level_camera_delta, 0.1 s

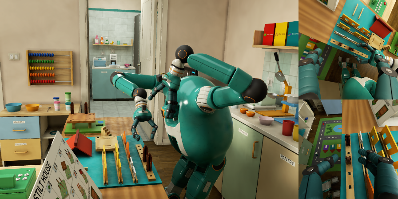R -7 437 1191, 14 71 -69, -98 1 -19, 49, tips 0 -33 145, 12 32 146, -12 33 147. L 53 262 1092, -37 92 10, -52 -29 80, 126, tips 0 75 145, 12 -73 147, -12 -73 147. Base. Camera 578, 1 21 98, 100 -3 0

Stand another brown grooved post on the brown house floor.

R502511496500500500501t500500500i500500500m500500500 L500500500500500500500t500500500i500499500m500499500 B500500500
